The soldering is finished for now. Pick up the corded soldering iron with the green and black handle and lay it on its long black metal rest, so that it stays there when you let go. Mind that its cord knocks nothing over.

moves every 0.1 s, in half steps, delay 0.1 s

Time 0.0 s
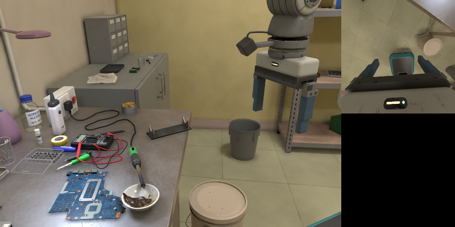C523 R554558375501600500461500592110e613433404

hold
R493502504500502500500
R481506512500508500500
R462514521500516500500
R445520532500524500500
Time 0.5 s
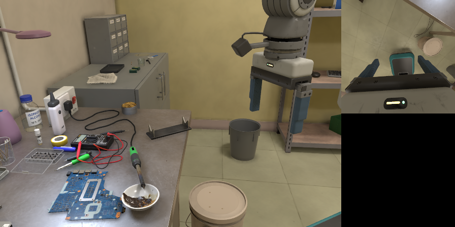C523 R549560378501600500468500595110e610434405

R433524537499532501500
R433522537499538501500
R438520536499538501500
R441520533499538501500
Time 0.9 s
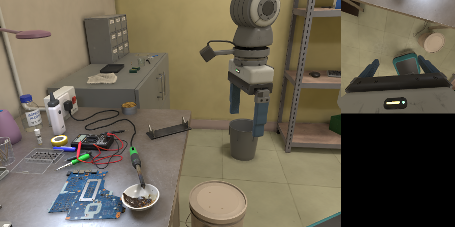C523 R537564385501600499491501600110e600440407

R443520533499538501500
R446520530499540501500
R449518528499540501500
R449516528499538501500
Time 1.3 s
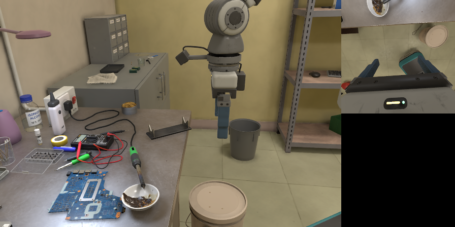C523 R526568391500600498519502598110e593446410

R452516528499538501500
R452516528499538501489
R452518528499538501500
R452518528499538501483
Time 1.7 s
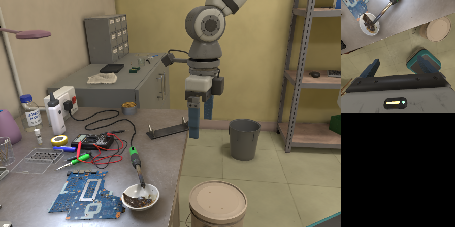C523 R516572397499600498545503589099e586452413

R452518528497540500500
R451516526497540500489
R449518528499538501500
R449520528499538501488
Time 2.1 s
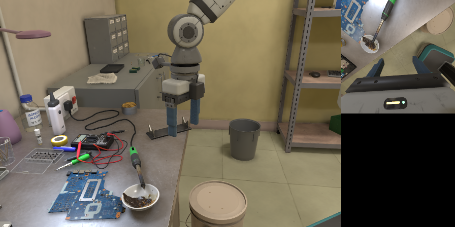C523 R504576403498600497570504571074e580460416

R448520529499538501500
R446522530499538501485
R445526532500538500500
R443530533500540500494
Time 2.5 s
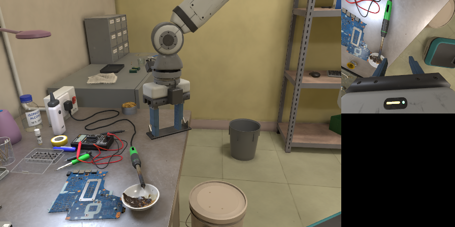C523 R494580409497600497585504552055e573469419

R438536533499538501500
R432542535499538501500
R435550536499530501500
R442554532499520501500
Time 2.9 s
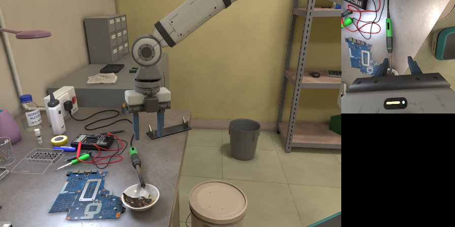C523 R480591417496600497596504526053e566486422

R457546524
R471532513
R484516506501500501500
R494506503
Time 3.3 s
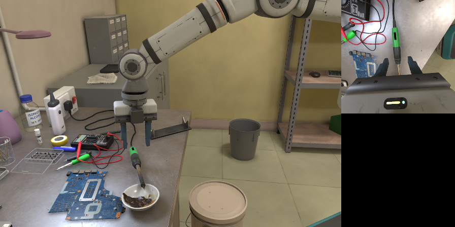C523 R474596419496600497597505524053e562500424

hold
hold
R500508500
R499520499500500500492
R497538500
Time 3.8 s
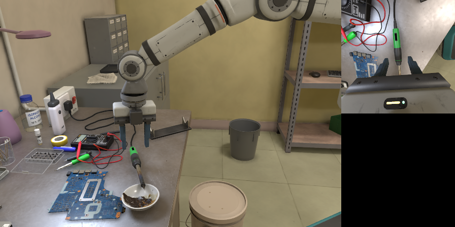C523 R474598419496600497597505524053e562502424

R497550500500500500483
R497550500
R496542501
R497528500
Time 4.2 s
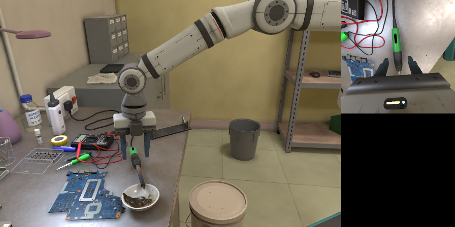C523 R473607419496600497597505524049e561511424

R499520501
hold
hold
R500498500
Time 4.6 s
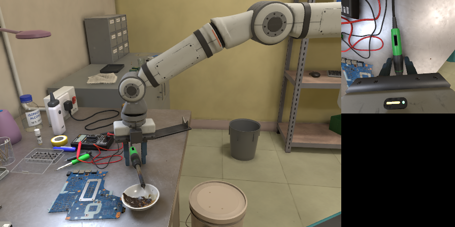C523 R473611419496600497597505524036e561514424

R501500499500500500463
hold
R500498500
hold
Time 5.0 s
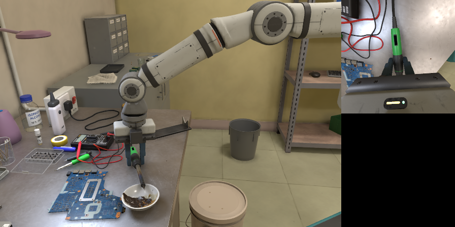C523 R473611419496600497597505524023e561514424

hold
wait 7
R501484501
R501468501
R501444504504500502500
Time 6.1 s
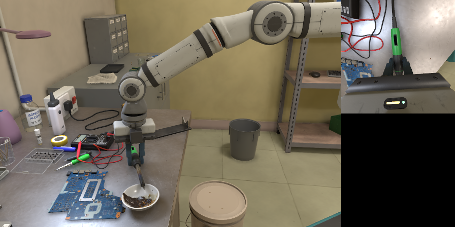C523 R473609420496600497597505524023e561511424

R504426510508496503500
R504412516517488506500
R506412521521480508500
R506424521522472509500
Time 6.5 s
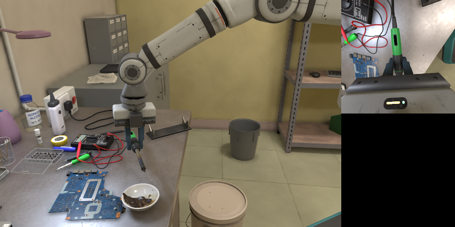C523 R473594422492600505595506530023e563494423

R506436524521470511500
R506446524521468511500
R507450526518468511500
R507454526515466511500
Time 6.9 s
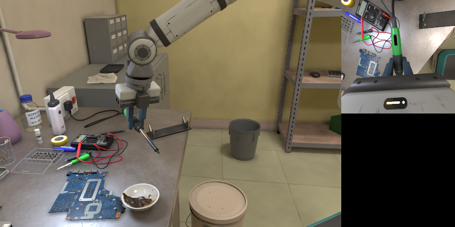C523 R475580427481597517584507554023e568479422

R506458527512466510500
R507462529512466510500
R507464529509464510500
R509466530508464509500
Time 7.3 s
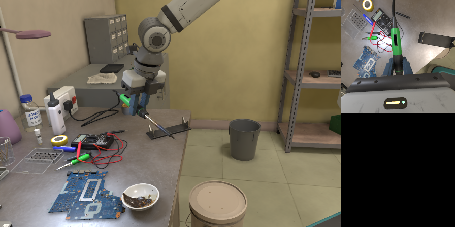C523 R476572433469593519567508574023e574468425

R510470532507464507500
R511474533505462506500
R514478533504462504500
R515480537501462501500
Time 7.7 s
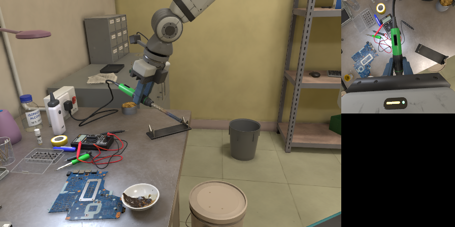C523 R478567439461591513548507587023e579460430

R517484536501462501500
R515490537501462501500
R517496539503462500500
R518502540503460497500
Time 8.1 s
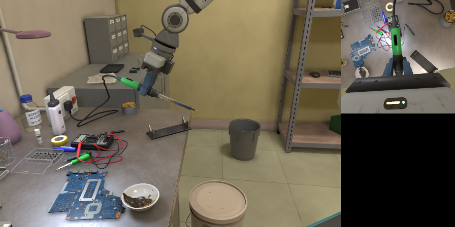C523 R481565446458591503523507597023e582457438

R518504540503460497500
R521510540503460497500
R521518540503462497500
R521526540505462493500
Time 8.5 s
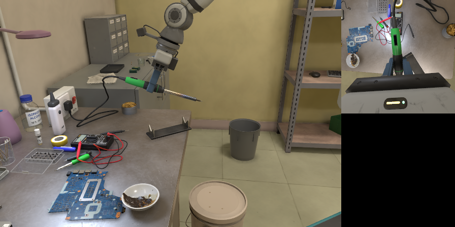C523 R485566455461592493495505600023e582457445

R521534540505462490500
R521544540508464488500
R522554539509466486500
R521570538511470482500
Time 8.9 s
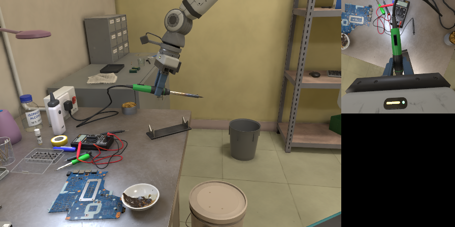C523 R490576464472595487467503594023e579464451

R519582532511476482500
R512582525509486483500
R508570514506496489500
R504550507503500494500
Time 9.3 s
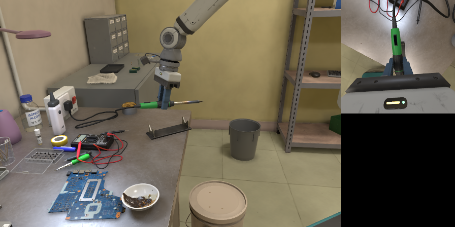C523 R493592469485598490457502590023e573477454

R503534503501500499500
R501514501
hold
R500498500
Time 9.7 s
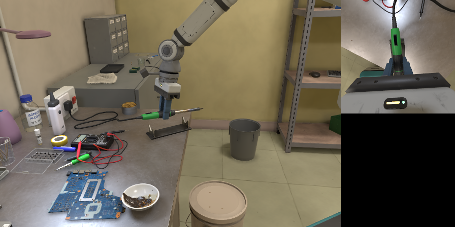C523 R493597470485598491456502590023e572480454

hold
R500502500
R500512500
R501526499
R500540497
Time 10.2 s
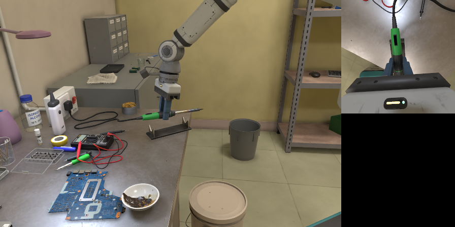C523 R494599470485599491457502590023e571482455

R499544499
R500536500
R500522500
hold
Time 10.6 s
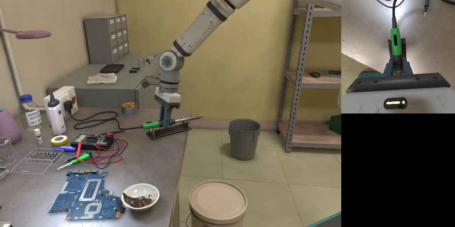C523 R493607469485599491456502590023e569487455

R500502500
hold
hold
R500500500500500500519
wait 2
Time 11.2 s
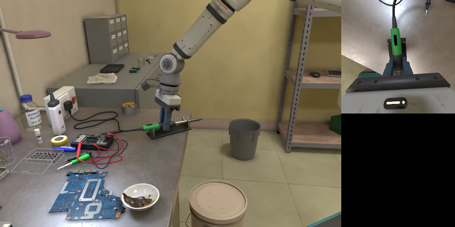C523 R493607469486599491457502590023e569487455

hold
hold
hold
R500498500500500500509
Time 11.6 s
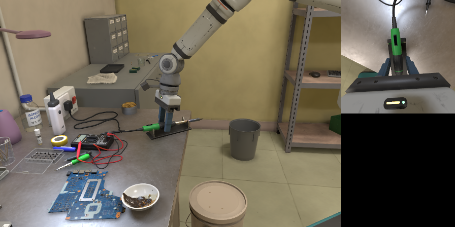C523 R493607469485599491456502590042e569487455

R501488499
R503476500500500500527
R504454502
R506436503500500500540
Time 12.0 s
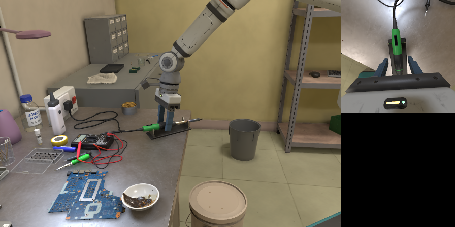C523 R494603469485599491457502590069e570484455

R507420505500500500540
R507416505500500500532
R506424503
R506438503
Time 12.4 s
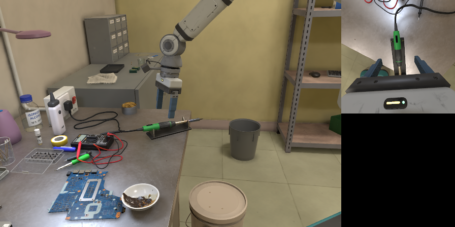C523 R495588470485598491457501590100e575472454

R504458502
R501472501
R500488500
R500496500
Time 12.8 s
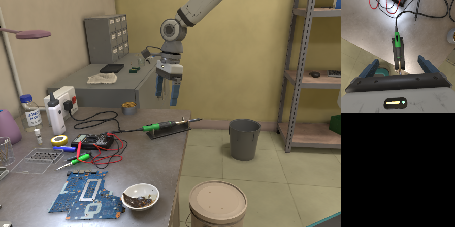C523 R495580470485598491457501590110e577468454

hold
hold
hold
hold
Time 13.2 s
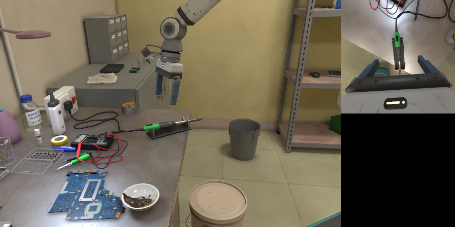C523 R495580470485598491457502590110e577468454

hold
hold
R500500500
hold
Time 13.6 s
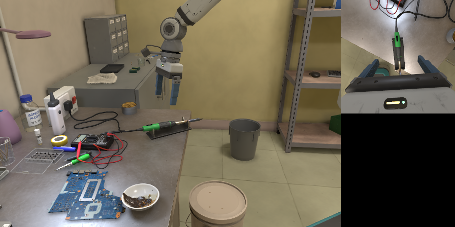C523 R495580470485598491457502590110e577468454

hold
hold
hold
hold
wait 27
done
